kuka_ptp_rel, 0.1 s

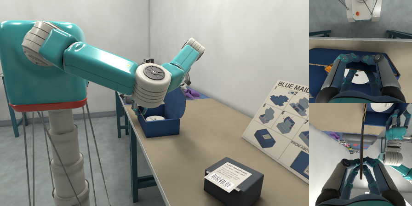R joints 58 38 -38 87 104 -62 -94, 525 -44 1088, 5 87 -50, -75 36 56, 1, tips 0 -7 122, 8 0 122, 0 7 123, -7 0 123. L joints 53 30 -65 105 62 -87 33, 372 65 855, -1 -14 -99, -69 71 -9, 3, tips 0 9 119, 9 0 119, 0 -8 119, -8 0 118. Torso joints 494. Base. Camera 166 -933 1229, 26 92 -29, 96 -28 0

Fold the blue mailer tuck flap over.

R: PTP_REL {A1 -1.49, A2 0.98, A3 0.04, A4 3.67, A5 -3.52, A6 2.89, A7 -1.49}
R: GRIP(0.0)
L: PTP_REL {A1 0.01, A2 -0.01, A3 0.01, A4 -0.07, A5 0.03, A6 0.02, A7 -0.06}
L: GRIP(0.0)
